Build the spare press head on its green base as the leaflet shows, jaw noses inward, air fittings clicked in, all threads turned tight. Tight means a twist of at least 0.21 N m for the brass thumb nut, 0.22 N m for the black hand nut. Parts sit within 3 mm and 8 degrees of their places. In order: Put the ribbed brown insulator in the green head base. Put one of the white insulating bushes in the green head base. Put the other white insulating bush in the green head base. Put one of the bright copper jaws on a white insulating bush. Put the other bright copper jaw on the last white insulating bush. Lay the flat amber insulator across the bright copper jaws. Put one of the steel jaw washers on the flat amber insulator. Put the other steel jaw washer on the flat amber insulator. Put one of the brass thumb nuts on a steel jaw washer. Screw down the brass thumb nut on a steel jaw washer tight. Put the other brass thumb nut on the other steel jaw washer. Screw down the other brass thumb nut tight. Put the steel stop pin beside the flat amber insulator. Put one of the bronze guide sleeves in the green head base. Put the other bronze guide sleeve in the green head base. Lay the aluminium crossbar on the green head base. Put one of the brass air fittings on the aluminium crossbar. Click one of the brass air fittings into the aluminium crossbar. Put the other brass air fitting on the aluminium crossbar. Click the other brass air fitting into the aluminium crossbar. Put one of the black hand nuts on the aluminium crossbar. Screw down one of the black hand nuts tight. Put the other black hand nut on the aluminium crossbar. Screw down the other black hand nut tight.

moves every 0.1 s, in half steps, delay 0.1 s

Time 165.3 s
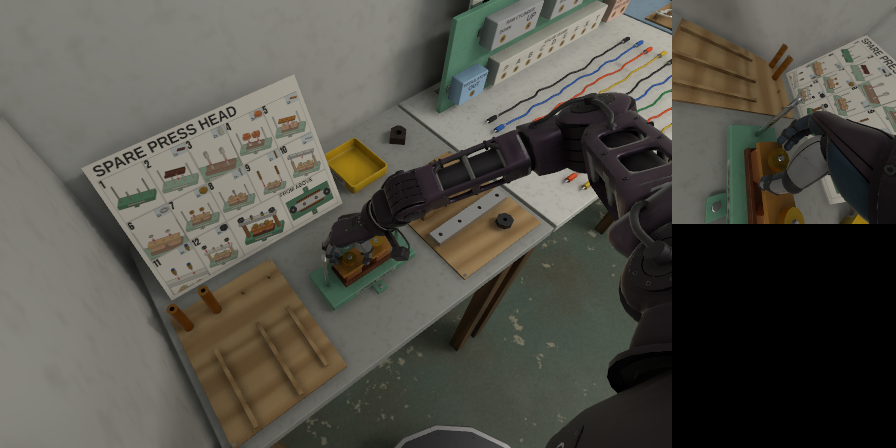C554 R495669348501600500400501505045t516508605i520565605m505565606r491534556l482533550e578597351

R500498500500434500500
R500498497500434500500
R498498496499446502500
hold
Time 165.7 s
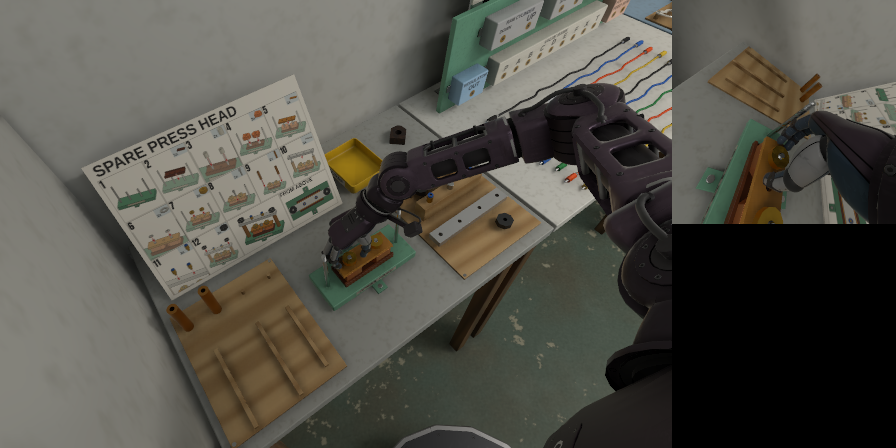C554 R495669349501600500408501461040t513513605i520565605m505565606r491534556l482533550e574596353

R500498497
R500498497500498500500
hold
hold
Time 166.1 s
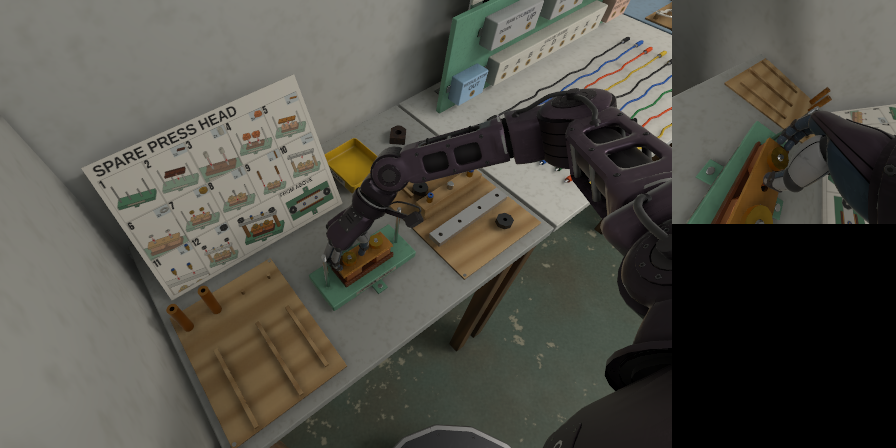C554 R495669348500600500414500449039t513513605i520565605m505565606r491534556l482533550e572597352

hold
Rt499506500i500495500m500494500
hold
Rt500506500i500494500m500494500
Rt500506500i500494500m500494500
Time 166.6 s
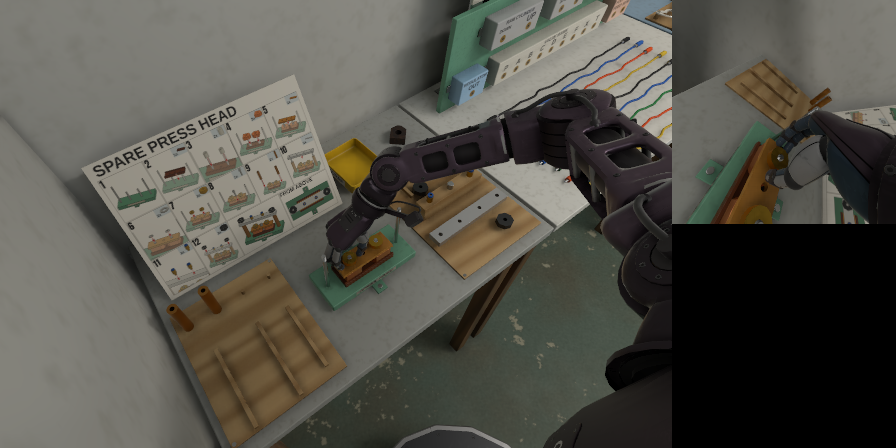C554 R495669348500600500414500449030t512518605i520561605m505560606r491534556l482533550e572597352

Rt500506500i500494500m500494500
Rt500506500i500494500m500494500
Rt500504499i499498500m500497499
Rt501514496i499494498m500493497r500500499l501500499
Rt502524491i498489496m499488494r500500497l501500498
Rt503530487i498486495m499485493
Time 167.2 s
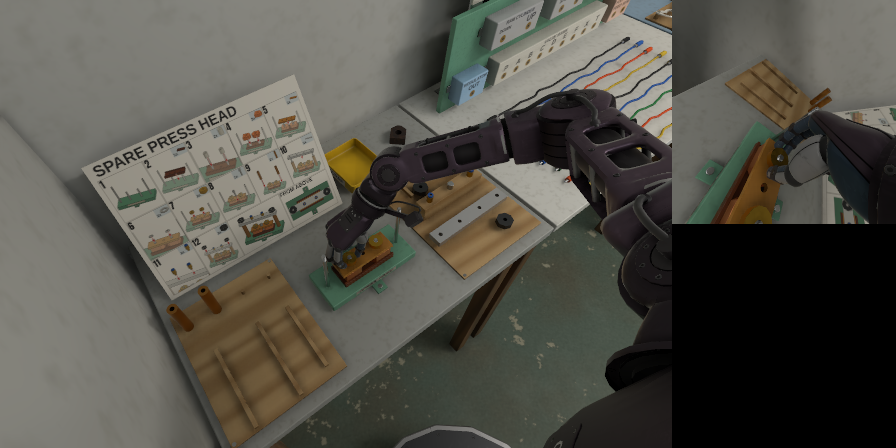C554 R495669348500600500414500449021t513522605i520555606m506556606r491534555l482533550e572597352

R500498500500504500500t502522492i498490497m499489495l501500498
R500498500500524500500t502521493i498491497r500500498l501500498
R498500499503546500500t502520493r500500498
R498500499503558500500t502523492i498489496m500488495r500500498l500500498
